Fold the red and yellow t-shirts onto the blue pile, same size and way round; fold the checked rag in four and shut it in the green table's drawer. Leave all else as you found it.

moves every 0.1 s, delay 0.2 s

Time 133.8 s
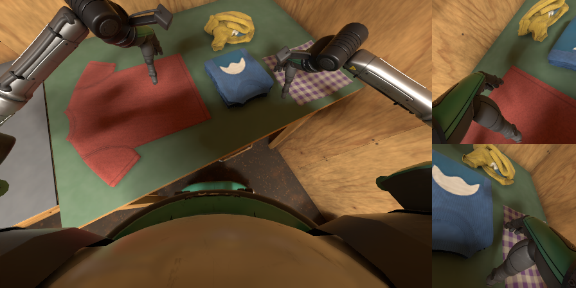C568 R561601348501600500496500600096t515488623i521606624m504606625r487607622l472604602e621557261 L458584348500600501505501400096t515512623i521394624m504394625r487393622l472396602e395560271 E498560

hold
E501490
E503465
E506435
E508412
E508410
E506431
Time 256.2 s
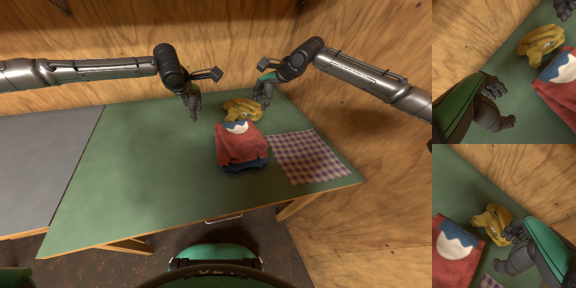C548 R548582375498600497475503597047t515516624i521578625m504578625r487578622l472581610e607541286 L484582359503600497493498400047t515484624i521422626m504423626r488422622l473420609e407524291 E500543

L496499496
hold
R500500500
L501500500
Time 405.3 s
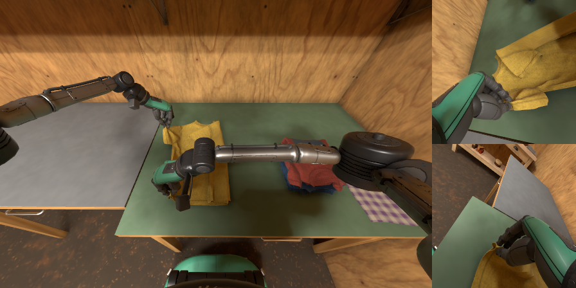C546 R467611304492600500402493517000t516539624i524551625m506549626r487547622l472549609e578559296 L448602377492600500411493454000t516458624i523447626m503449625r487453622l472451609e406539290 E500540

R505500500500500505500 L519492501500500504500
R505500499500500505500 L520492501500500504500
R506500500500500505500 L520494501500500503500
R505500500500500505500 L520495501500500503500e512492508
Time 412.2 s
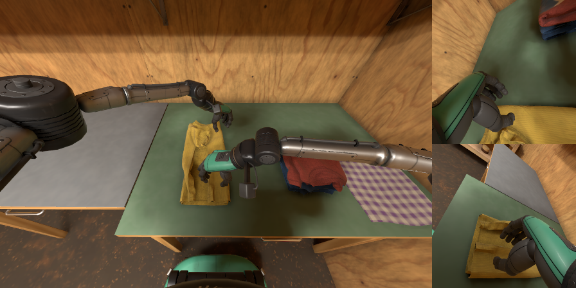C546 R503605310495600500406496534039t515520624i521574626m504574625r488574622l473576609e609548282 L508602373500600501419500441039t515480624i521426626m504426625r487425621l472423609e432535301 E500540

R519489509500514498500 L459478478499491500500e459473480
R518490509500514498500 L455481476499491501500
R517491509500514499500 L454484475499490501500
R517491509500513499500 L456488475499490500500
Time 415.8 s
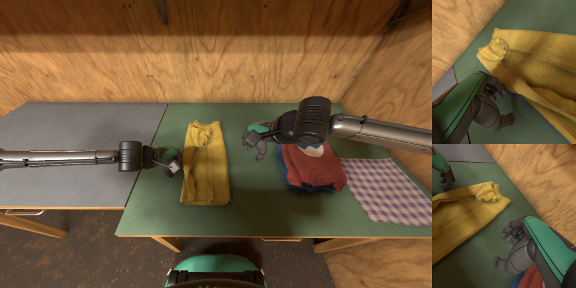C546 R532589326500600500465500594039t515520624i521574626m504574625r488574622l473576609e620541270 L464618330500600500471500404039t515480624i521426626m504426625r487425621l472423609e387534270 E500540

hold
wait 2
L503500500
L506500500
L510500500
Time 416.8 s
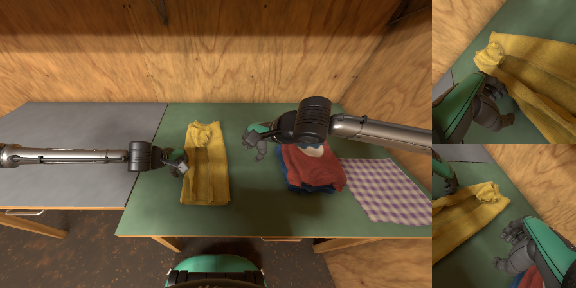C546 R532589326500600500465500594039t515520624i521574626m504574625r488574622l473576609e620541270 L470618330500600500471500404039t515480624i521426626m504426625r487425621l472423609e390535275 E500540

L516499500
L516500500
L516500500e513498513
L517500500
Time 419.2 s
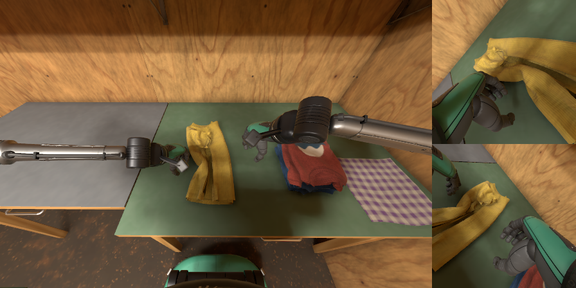C546 R532589326500600500465500594039t515520624i521574626m504574625r488574622l473576609e620541270 L469614330500600500465500406039t515480624i521426625m504426625r487425621l472423609e389533274 E500540

L482479504500510500500
L484477506500511500500e490496481
L485476508500511500500e492497484
L487476508500511500500
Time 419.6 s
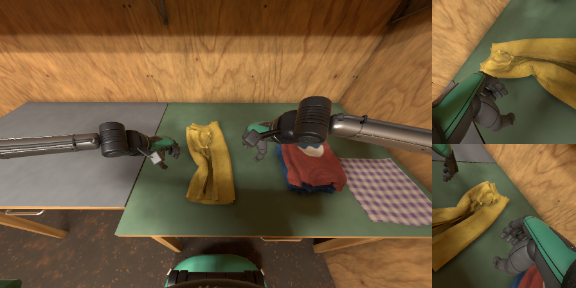C546 R532589326500600500465500594039t515520624i521574626m504574625r488574622l473576609e620540270 L460606332500600500452500412039t515480624i521426625m504426625r487425621l472423609e383530264 E500540

L490477509500511500500
L494481507499509500500
L496485506500506500500
L498492503500503500500
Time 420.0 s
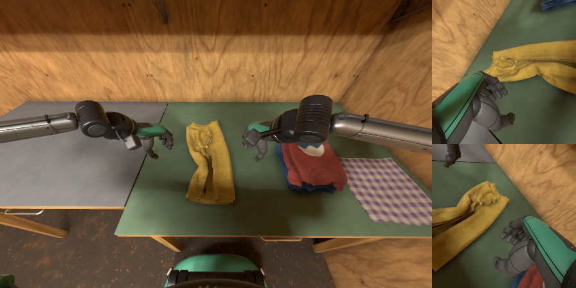C546 R532588326500600500465500594039t515520624i521574626m504574625r488574622l473576609e620540270 L455596335500600500439500421039t515480624i521426625m504426625r487425621l472423609e381528259 E500540

L499497501
hold
hold
R497501499500497500500t500502500i500498500r500498500l500498500 L503500505500502500500t500498500i500501500r500502500l500502500
R493502498500494500500t500507499i500496499m500499500 L507500510500504500500t501493499i500504499m500501500
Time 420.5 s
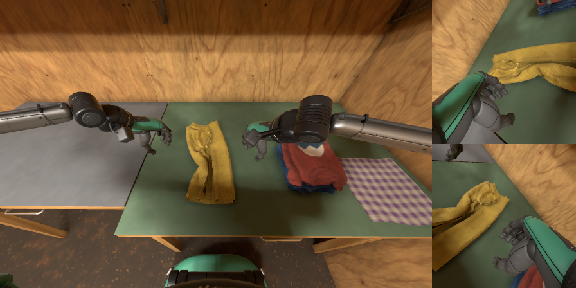C546 R532588326500600500465500594039t515520624i521574626m504574625r488574622l473576609e620540270 L455593336500600500436500423039t515480624i521426625m504426625r487425621l472423609e381527258 E500540

R488503496500491500500t500502500i500499500 L512500516500505500500t500498500i500501500m500500501
R485504495500489500500t500505500i500497500m500498500e497500505 L515501520500506500500t500495499i500503499m500501500
R483506495500487501500t500498500i500501500e495499506 L517501523500507500500t500502500i500499500m500502500
R482506495500486501500t500498500 L518501525500508500500t500502501
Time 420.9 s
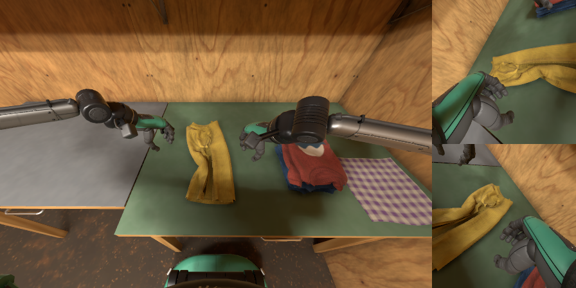C546 R529589325500600500458500591033t515524624i521571625m504573625r488573622l473575609e619541271 L457593339500600500433500426034t515476624i521429625m504426625r487427621l472425609e383526263 E500540

R481507494500485500500 L519503524500508500500
R481507495500485500500 L519503524501508500500
R481507495500485500500 L518502523501508499500
R481507495500485501500 L518503522501508499500
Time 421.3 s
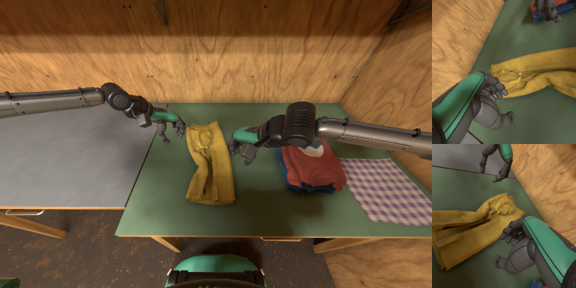C546 R522592323500600500441500581035t515522624i521572625m504572625r488572622l473575609e616542274 L465594350499600499425499434035t515478624i521428625m504428625r487427621l472425609e391525275 E500540

R482508496500485501500 L519503521501508500500
R482508497500485501500 L519503520501508500500
R481507497500485500500 L520504521500507500500
R481507497500485500500 L520506522500506500500
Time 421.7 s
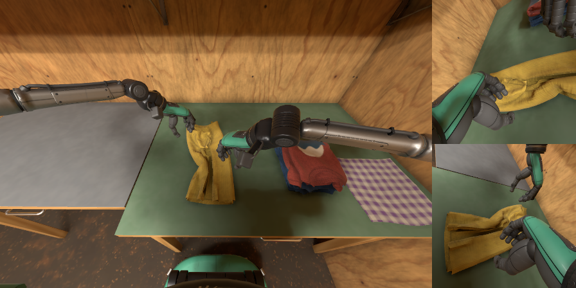C546 R514595321500600500425500566035t515522624i521572625m504572625r488572622l473575609e613544278 L472596359500600500418500443035t515478625i521428625m504428625r487427621l472425609e399528284 E500540

R480507497500485500500 L521507522501506500500e528508519
R481508498500485501500 L521508522501506500500
R481509497500485501500e486502512 L521509520501505500500
R481510498500485501500 L521510518500505500500
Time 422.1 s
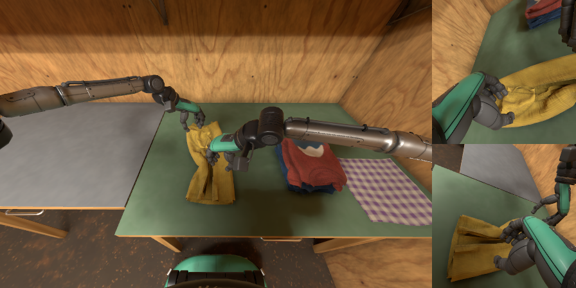C546 R506598320501600500413501549035t515522624i521572625m504572625r488572622l473575609e608545283 L481598368500600500412500452035t515478625i521428625m504428625r487427621l472425609e410532292 E500540

R482510498501485500500 L518512515501506500500
R484512498501486500500 L516514512501506499500
R486515499500489500500 L512516507501504499500
R488517500500493501500 L509516503500503500500
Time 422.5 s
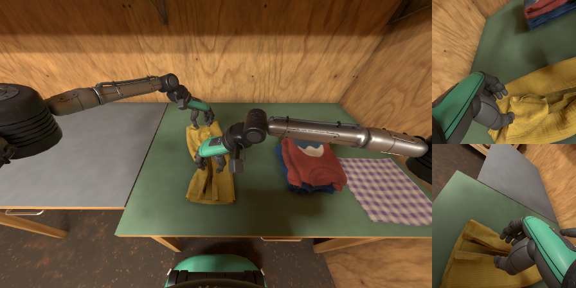C546 R498603320500600500404500529035t515522624i521572625m504572625r488572622l473575609e601547288 L489602375500600499409499459035t515478625i521428625m504428625r487427621l472425609e423538299 E500540

R491517500500496501500 L506515500
R494516499 L504514499
R497510499 L502509500501500500500
L500503500
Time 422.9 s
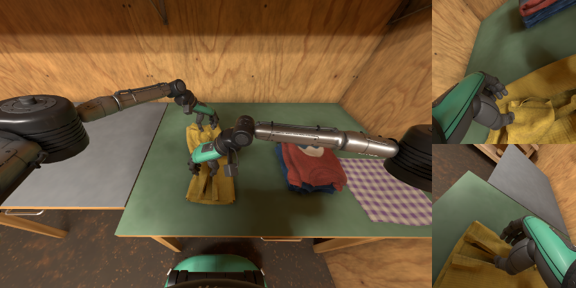C546 R493609319500600500401500517035t515522624i521572625m504572625r488572622l473575609e596551291 L493609377500600499407500464035t515478625i521428625m504428625r487427621l472425609e430543300 E500540

R500500500
hold
hold
R501501500 L500501500
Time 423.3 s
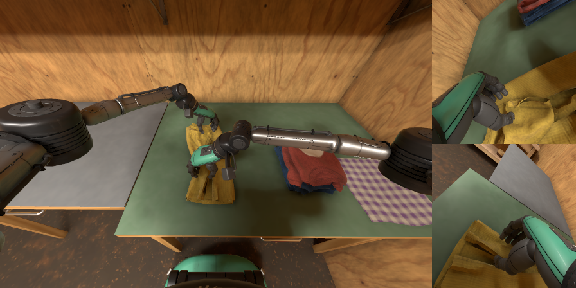C546 R492612319500600500401500517035t515522624i521572625m504572625r488572622l473575609e595552291 L494611377500600500407500464035t515478625i521428625m504428625r487427621l472425609e430544300 E500540

R501503500 L501503500
R501506500 L501506500
R500507499 L500507500
R500508499 L500507500
R501507500 L500507499
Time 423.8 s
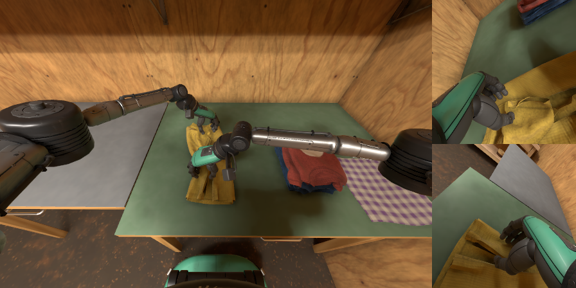C546 R493613319500600500401500517035t515522624i521572625m504572625r488572622l473575609e595553291 L494613377500600500407500464035t515478625i521428625m504428625r487427621l472425609e431545300 E500540

R501506500 L500506499
R501505500 L500505500
hold
hold
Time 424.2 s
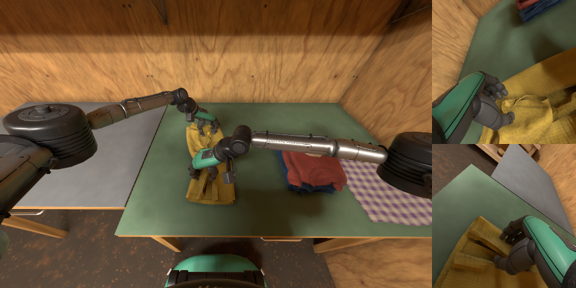C546 R493616319500600500401500517035t515522624i521572625m504572625r488572622l473575609e595554290 L494616377500600500407500464035t515478625i521428625m504428625r487427621l472425609e431547300 E500540

hold
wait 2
Rt500504500i500496500m500495500r500494500l500495500 Lt500494499i500504500m500505500r500504500l500505500
hold
Ri500496500m500495500r500494500l500495500 Lt500495500m500505500r500504500l500505500
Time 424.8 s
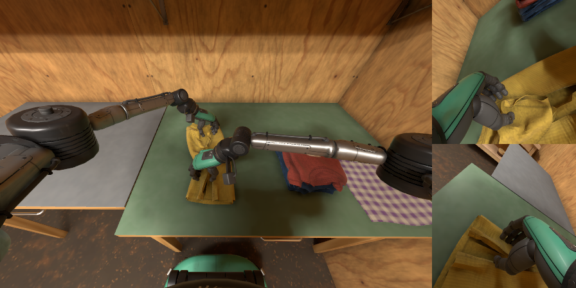C546 R493617319500600500401500517035t515522624i521572625m504572625r488572622l473574609e595554290 L494616377500600500407500464035t515478625i521428625m504428625r487427621l472425609e432547300 E500540

Rt500503500i500496500m500495500r500494500l500495500 Lt500497500i500504500m500505500r500504500l500505500
Ri500496500m500495500r500494500l500495500 Lt500497500m500505500r500504500l500505500
Rt500503500i500496500m500495500r500494499l500495500 Lt500496500i500503500m500505500r500504500l500506500
Rt500503500i500496500m500495500r500494499l500495500 Li500504500m500505500r500504500l500506500
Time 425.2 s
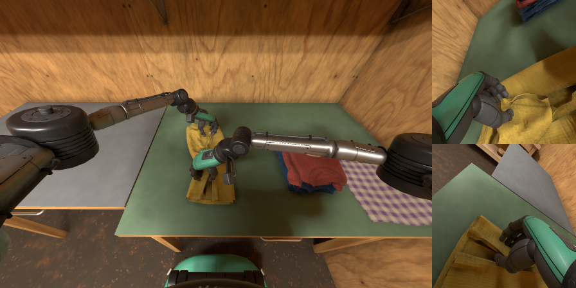C546 R493617319500600500401500517024t515527624i521566625m504565625r488564622l472567609e595554290 L494616377500600500407500464023t515472624i521433625m504435625r487433621l472432609e432547300 E500540

Rt500503500i500496500m500495500r500494500l500495500 Lt500497500m500505500r500504500l500506500
Rt500504500i500496500m500495500l500495500 Lt500496500i500504500m500505500r500504500l500506500
Rt500504500i500496500m500495500r500495500l500495500 Lt500496500i500504500m500505500r500504500l500506500
Rt500504500i500496500m500495500r500495500l500495500 Lt500496500i500504500m500505500r500504500l500506500
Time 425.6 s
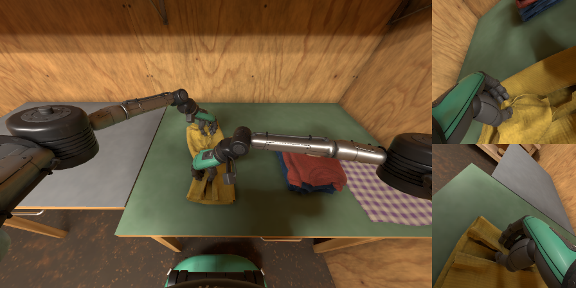C546 R493617319500600500401500517015t515530624i521561625m504559625r488556622l472561609e595554290 L494616377500600500407500464014t515468624i521438625m504442625r487438621l472440609e432547300 E500540

Rt500504500i500496500m500495500r500495500l500495500 Lt500496500i500504500m500505500r500504500l501506500
Rt500504500i500496500m500495500r500495500l500495500 Lt499496500i500504500m500505500r500505500l501506500
Rt500504500i500496500m500495500r500495500l500495500 Lt499495500i500504500m500505500r500505500l500505500
Rt500504500i500495500m500494500l500495500 Lt500495500i500505500m500505500r500505500
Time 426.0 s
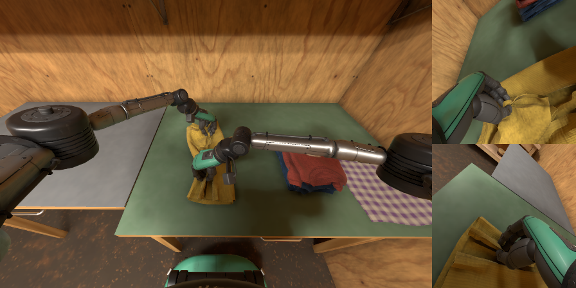C546 R493617319500600500401500517005t515535624i521557625m504553626r488551622l472555609e595554290 L494616377500600500407500464004t515464624i521442625m504448626r487443621l472447610e432547300 E500540

Rt500504500i500495500 Lt500494499i500505500r500505500
Rt500505500i500495499l501498500 Lt500492499i500505500r500505500
Rt500506500i500494499 Lt500496499i500506499r500505500
Rt500508500 Li500507498
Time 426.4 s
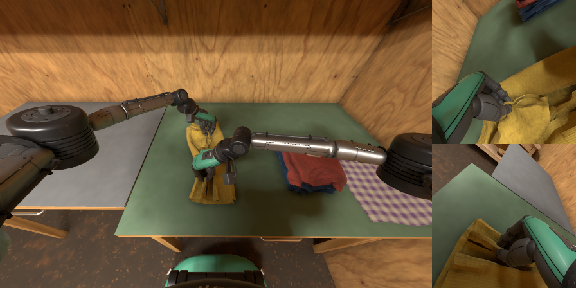C546 R493617319500600500401500517000t515537625i522552626m504548627r488547622l472549609e595554290 L494616377500600500407500464000t515463625i521446626m504450627r487449622l472451610e432547300 E500540

Rt500509498i499496499m500496498 Lt502484495i499508497m500507497
Rt502521492i498489496m501493496 Lt503472489i499513495m501509495
Rt503532484i497482492m501490494 Lt505463482i498517491m501512493
Rt504535482i497481491
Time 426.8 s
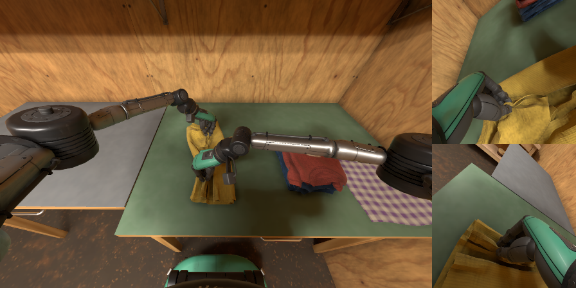C546 R493617319500600500401500517000t515538626i522552626m503549627r488547622l473549609e595554290 L494616377500600500407500464000t515463626i521448626m504451627r487453622l472451610e432547300 E500540

Rt504534483m502490494 Lt504465483i497517492
hold
hold
hold
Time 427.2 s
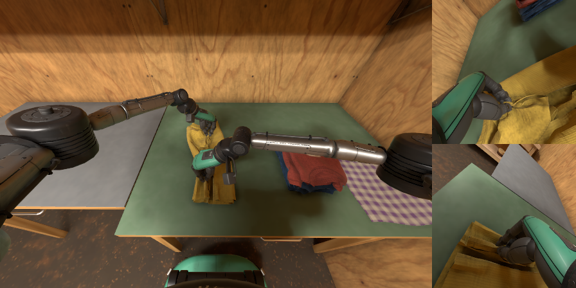C546 R493617319500600500401500517000t515541625i523551626m503548626r488546622l473549609e595554290 L494616377500600500407500464000t516461625i521448626m508449627r487453622l472451610e432547300 E500540

L500499499
R499498500 L499496499e498494501
R498495500 L497492500
R497493500 L495488500
R496492499 L493486500
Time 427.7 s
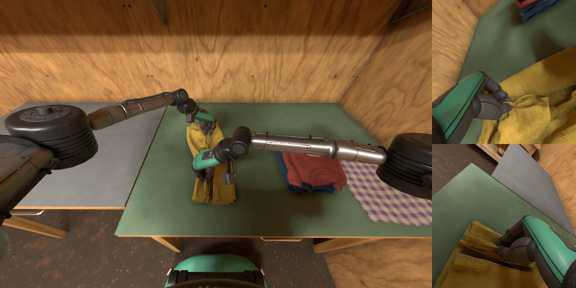C546 R493617319500600500401500517000t516541625i523550626m504548626r488547622l473549609e595554290 L494616377500600500407500464000t516461625i521448626m508449627r487453622l472451610e431546300 E500540

R495491499e497493504 L491485500
R494491500 L490485500
R493492500 L488485500500499500500
R492493500 L487485500
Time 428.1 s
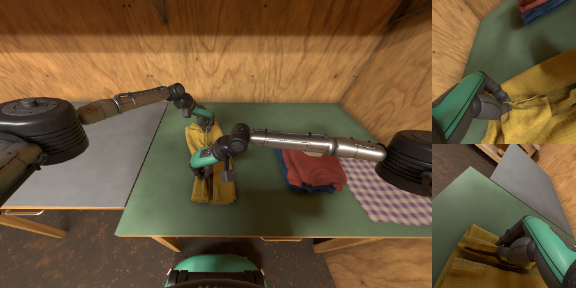C546 R491614319500600500401500517000t516541625i523550626m504548626r488546622l473549609e594553291 L491610377500600500407500464000t516461625i521448626m508449627r487453622l472451610e428543300 E500540

R492492500 L485487500
R491492500 L485488499499499500500
R490493500 L484488500
R488495500 L483489500500499500500
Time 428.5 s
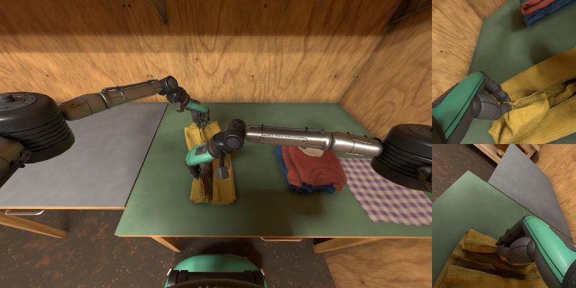C546 R488611319500600500401500517000t516541625i523550626m504548626r488546622l473549609e592551293 L486605377500600500407500463000t516461625i521448626m508449627r487453622l472451610e423540299 E500540

R488496499 L483490500
R489496499 L483492500e490493495
R491497500 L487494500
R494498500 L489495500500499500500
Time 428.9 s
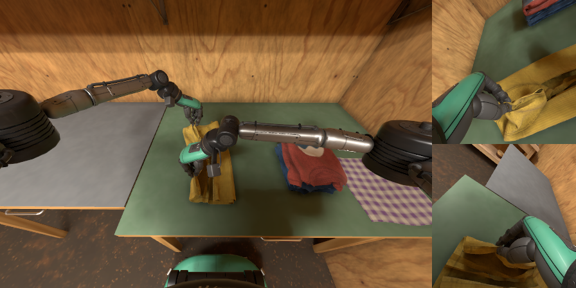C546 R484609319500600500401500517000t516541625i523550626m504548626r488546622l473549609e588551295 L479600377500600500408500461000t516461625i521448626m508449627r487453622l472451610e418539297 E500540

R496499499
hold
hold
hold
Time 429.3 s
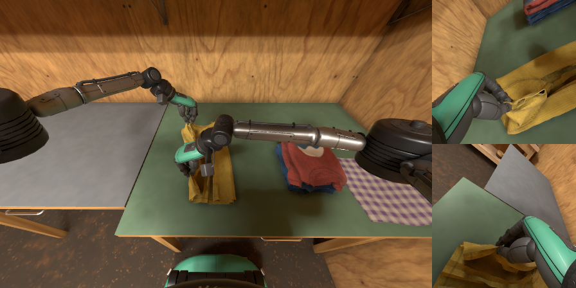C546 R481608319500600500401500517000t516541625i523550626m504548626r488546622l473549609e586551296 L474598377500600500408500461000t516461625i521448626m508449627r487453622l472451610e416537296 E500540

hold
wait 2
R498500500 L496500499
R496500500 L491500499
R492500500 L485500500500499500500
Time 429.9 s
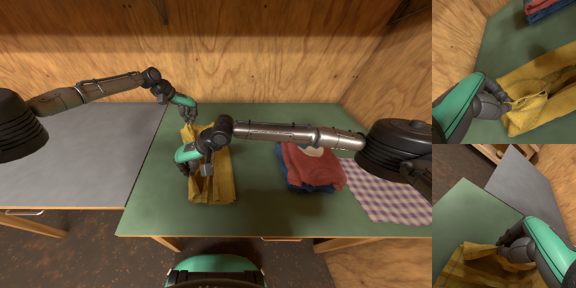C546 R481608319500600500401500517000t516541625i523550626m504548626r488546622l473549609e586551296 L474599377500600500408500461000t516461625i521448626m508449627r487453622l472451610e416537296 E500540

R490500500 L482500500
R488500500 L481500499500499500500
R488500500 L479500499500498500500
R487501499 L479500499
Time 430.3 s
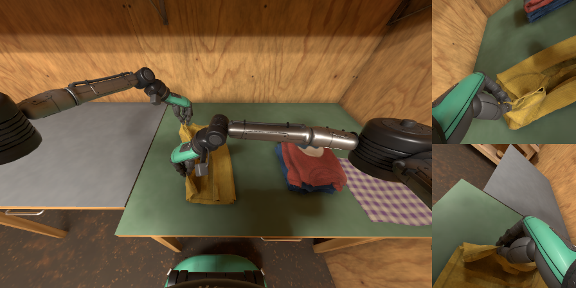C546 R477608319500600500401500517000t516541625i523550626m504548626r488546622l473549609e583551297 L468599377500600500408500460000t516461625i521448626m508449627r487453622l472451610e413537294 E500540

R487501499 L479501499500499500500
R487501499 L480501500500499500500
R487501500 L479501500e493498495
R487502500 L480502499500499500500
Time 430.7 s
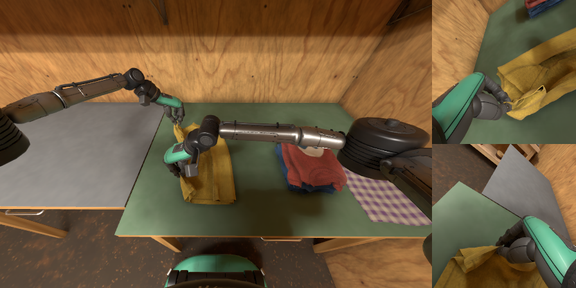C546 R472609319500600500401500517000t516541625i523550626m504548626r488546622l473549609e578552298 L460599377500600500409500458000t516461625i520448626m508449627r487453622l472451610e409538292 E500540

R487502500 L480502499500498500500
R487502500 L481503499
R487502500 L481503500
R487503500 L481506499
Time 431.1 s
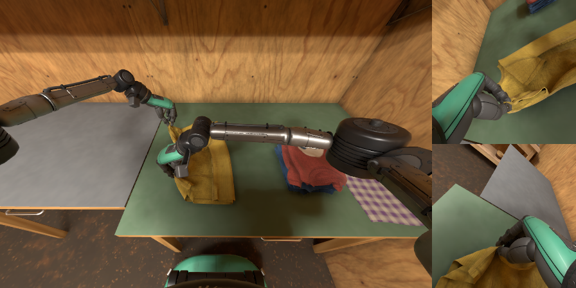C546 R467610319500600500401500517000t516541625i523550626m504548626r488546622l473549609e573553299 L451600377500600500410500456000t516461625i520448626m508449627r487453622l472451610e406538290 E500540

R487504499 L482508499
R487505499e486498503 L482510499500499500500
R487506500e486499502 L482511499
R487506500e486502501 L482512499
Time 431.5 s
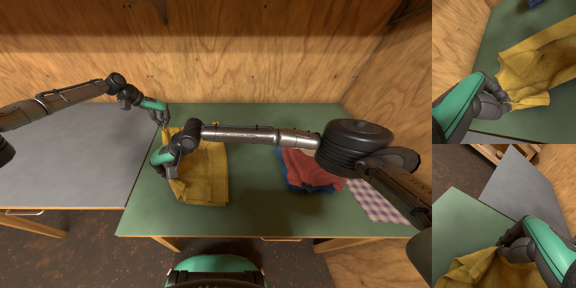C546 R461611319500600500401500517000t516541625i523550626m504548626r488546622l473549609e568554300 L444603376500600500410500456000t516461625i520448626m508449627r487453622l472451610e404540288 E500540

R487505500e487504500 L483512500
R487506499 L484514499
R488505499 L486513499500499501500
R491505500 L489510499
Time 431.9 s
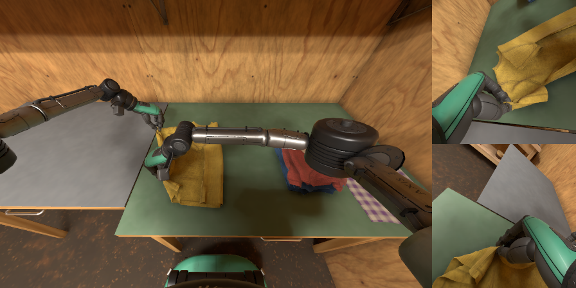C546 R456613319500600500401500517000t516541625i523550626m504548626r488546622l473549609e562554301 L436608376500600500411500455000t516461625i520448626m508449627r487453622l472451610e403543287 E500540

R493503500 L492507499
R497502500 L496503500
L499501500
hold
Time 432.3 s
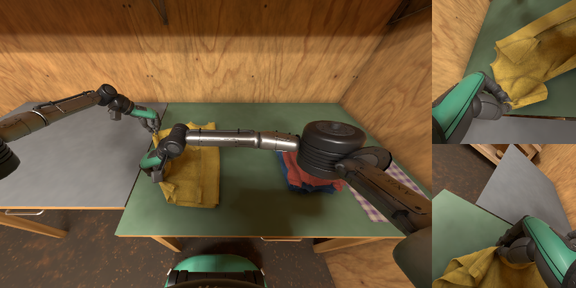C546 R452615319500600500401500517000t516541625i523550626m504548626r488546622l473549609e558556300 L432612376500600500411500455000t516461625i520448626m508449627r487453622l472451610e403545287 E500540

hold
hold
R500497499 L501496500
R501495498500500501500 L503491500
R503492497 L506486500500500501500
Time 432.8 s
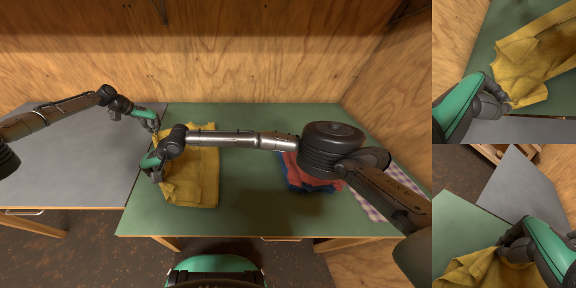C546 R452616319500600500401500517000t516541625i523550626m504548626r488546622l473549609e558556300 L432612376499600500411500455000t516461625i520448626m508449627r487453622l472451610e403545287 E500540

R504490496500500502500 L509483500500500502500e498487500
R505489496500500502500 L511483499500500503500
R505490495500500503500 L512483499500500503500
R506492495500500503500 L514485500500500503500
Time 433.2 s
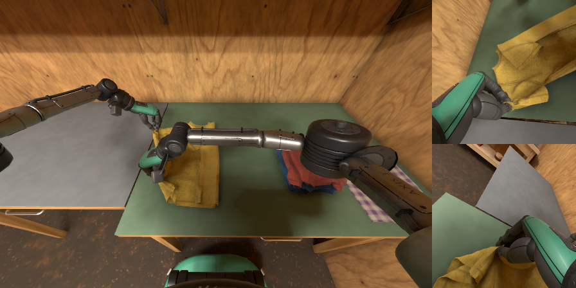C546 R453612318498600500401498517000t516541625i523550626m504548626r488546622l473549609e560555300 L435607376498600500411498455000t516461625i520448626m508449627r487453622l472451610e402542287 E500540

R507493496500500503500 L515486500500500503500
R508494496499500503500 L517488500500500503500
R508494496499500503500 L519489500500500503500
R509494496500500503500 L521490501500500503500
